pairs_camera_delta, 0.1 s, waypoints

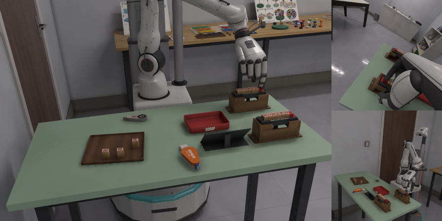R 396 -128 1330, 18 87 47, 17 44 -88, 24, tips 21 34 176, 22 98 177, 9 62 105, -14 57 94, -30 56 84. Camera 610, -5 -89 -45

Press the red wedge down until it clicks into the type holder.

position x=-2 y=+8 z=+7 rotation rx=+1.2 ry=-0.2 rz=+0.7 grip=+1 thumb thumb_x=+0 thumb_y=+0 thumb_z=+0 index index_x=+0 index_y=+2 index_z=+0 middle middle_x=+0 middle_y=+0 middle_z=+0 ring ring_x=+0 ring_y=+0 ring_z=-1 little little_x=+0 little_y=+1 little_z=-1
